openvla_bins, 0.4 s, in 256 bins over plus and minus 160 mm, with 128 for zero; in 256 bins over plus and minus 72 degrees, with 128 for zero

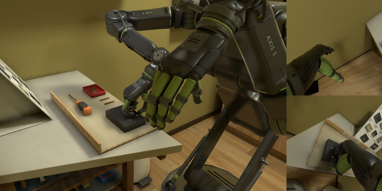R -27 72 837, -2 89 45, -91 17 -38, 5, tips 18 33 106, 18 61 108, 7 44 72, -10 40 64, -22 39 58. L 60 21 424, -2 90 45, 80 -26 55, 96, tips 15 12 123, 21 -106 124, 4 -106 125, -13 -107 122, -28 -104 102. Base. Camera 470, 2 -90 -44

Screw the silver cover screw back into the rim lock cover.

127 129 128 129 107 118 14 128 128 128 128 128 128 128 128 129 128 128 129 128 128 129 128 128 128 128 128 128 255 128 128 128 128 128 128 128 128 128 128 128 128 128 128 128 128 128 128
